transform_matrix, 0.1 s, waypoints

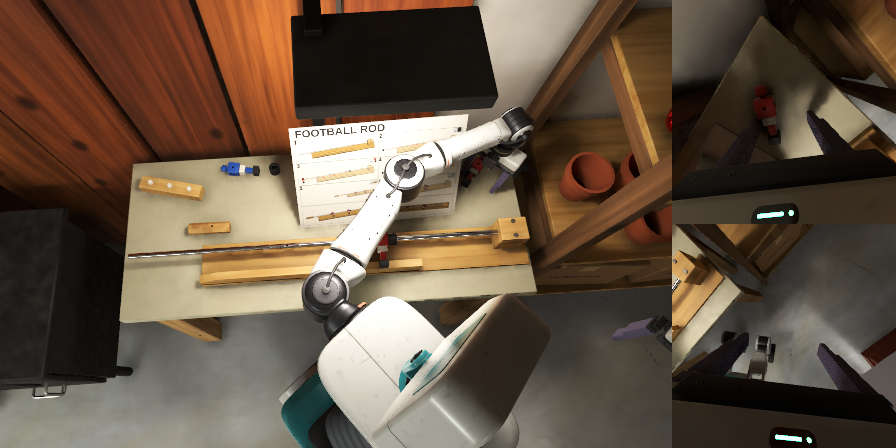R 414 -258 303, 0 0 -100, 0 -100 0, 128. L 621 245 18, -7 -1 -100, 16 -99 0, 84. Base. Camera -58 92 1216, 23 25 -94, 74 -67 0
right matrix: 1.000 0.000 0.001 0.414 0.000 -1.000 0.001 -0.258 0.001 -0.001 -1.000 0.303; gripper: 0.128
left matrix: 0.984 0.162 -0.074 0.621 0.161 -0.987 -0.010 0.245 -0.074 -0.002 -0.997 0.018; gripper: 0.084
base: 0.000 0.000 0.000

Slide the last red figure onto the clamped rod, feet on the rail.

right matrix: 1.000 -0.001 0.001 0.413 -0.001 -1.000 0.001 -0.259 0.001 -0.001 -1.000 0.303
left matrix: 0.984 0.162 -0.072 0.621 0.161 -0.987 -0.009 0.245 -0.073 -0.003 -0.997 0.016
